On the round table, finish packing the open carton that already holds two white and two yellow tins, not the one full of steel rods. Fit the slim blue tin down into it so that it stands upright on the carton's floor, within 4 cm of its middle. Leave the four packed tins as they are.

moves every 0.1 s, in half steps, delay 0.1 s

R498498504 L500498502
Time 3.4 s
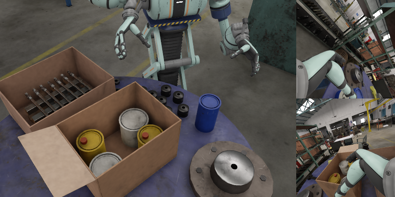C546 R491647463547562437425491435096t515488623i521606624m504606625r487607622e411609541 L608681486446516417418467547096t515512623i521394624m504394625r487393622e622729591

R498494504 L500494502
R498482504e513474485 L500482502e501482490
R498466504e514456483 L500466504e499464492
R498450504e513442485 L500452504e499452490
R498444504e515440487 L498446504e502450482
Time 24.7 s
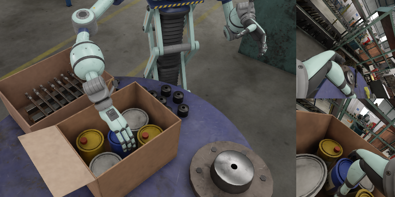C546 R476703403501600498565498424096t515485622i521618617m504609624r487609620e437637500 L608655485446516417418467547096t515512623i521394624m504394625r487393622e622703592

Ri500497502
R499490506i500497502
R499478506i500497502
R501460506i500497502
R501442506i500497502
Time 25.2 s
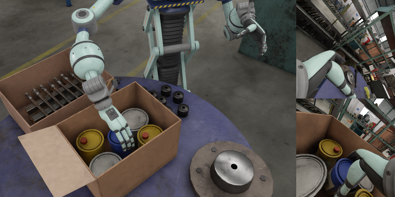C546 R476701403501600498565498424096t515485622i521613620m504609624r487609620e436635501 L608655485446516417418467547096t515512623i521394624m504394625r487393622e622703592

R499426506i500497501
R499410506498500500500i500497501
R499402508493500493500i500497501
R497400510483500486500e487474505
R494406520478500480500
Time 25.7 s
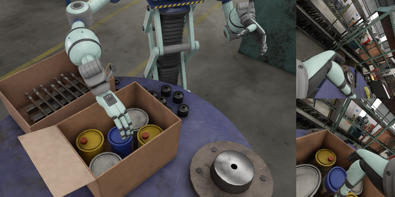C546 R476680403504600494565493424096t515485622i521609622m504609624r487609620e430627504 L608655485446516417418467547096t515512623i521394624m504394625r487393622e622703591

R495406530476500478500
R496422538478500480500
R496436544480500482500
R498458540485500487500
R499470532491500491500
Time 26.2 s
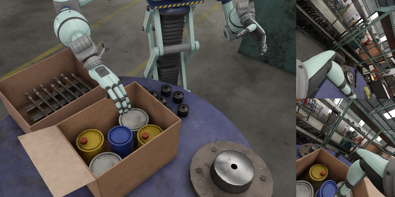C546 R476659410521594474562467429096t515485622i521608623m504609624r487609620e415625517 L608655485446516417418467547096t515512623i521394624m504394625r487393622e622703591

R502484522495500493500
hold
hold
hold
R500498504
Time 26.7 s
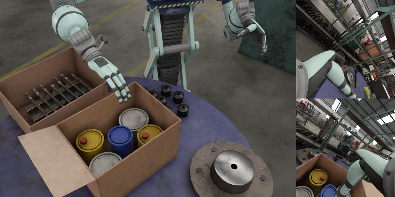C546 R477657413524593471560462430096t515485622i521608623m504609624r487609620e413625519 L608655485446516417418467547096t515512623i521394624m504394625r487393622e622703591

hold
hold
hold
hold
hold
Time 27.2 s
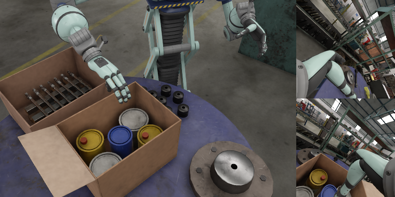C546 R477657413524593471560462430096t515485622i521608623m504609624r487609620e413625519 L608655485446516417418467547096t515512623i521394624m504394625r487393622e622703591

hold
hold
hold
hold
hold
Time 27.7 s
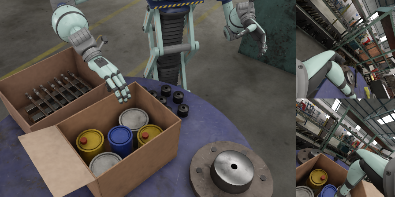C546 R477657413524593471560462430096t515485622i521608623m504609624r487609620e413625519 L608655485446516417418467547096t515512623i521394624m504394625r487393622e622703591

done
